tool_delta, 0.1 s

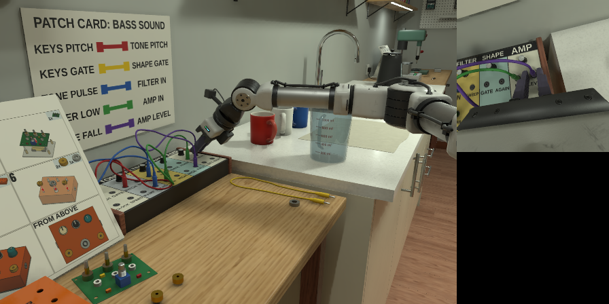R -87 303 1000, -59 72 37, 52 -1 85, 17. Base. Camera 342, 0 30 95, 100 0 0

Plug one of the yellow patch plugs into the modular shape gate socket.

R503500481500499500507 B500500500
